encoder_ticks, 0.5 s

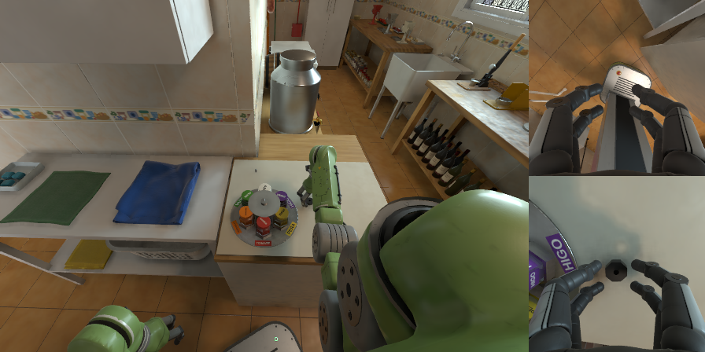R joints 33 -4 67 36 137 123 -154, 470 -448 42, 0 0 -100, -19 -98 0, 41, tips 19 -29 147, 18 28 146, -18 28 146, -18 -28 146. L joints -3 -61 53 121 119 149 -126, 244 187 76, 0 0 -100, 36 -93 0, 40, tips 18 28 147, 18 -28 146, -18 -28 146, -18 28 147. Torso joints 778. Base. Camera 103 -37 754, 61 -30 -74, -45 -89 0
2419,2005,2809,2455,3610,3445,295,41,19,-29,147,18,28,146,-18,28,146,-18,-28,146,2009,1358,2651,3422,3406,3738,612,40,18,28,147,18,-28,146,-18,-28,146,-18,28,147,778,0,0,2048

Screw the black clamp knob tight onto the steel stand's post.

2419,2004,2823,2452,3601,3460,286,41,19,-29,147,18,29,146,-18,29,146,-18,-28,146,2009,1358,2651,3422,3406,3738,612,40,18,28,147,18,-28,147,-18,-28,147,-18,28,147,778,0,0,2048
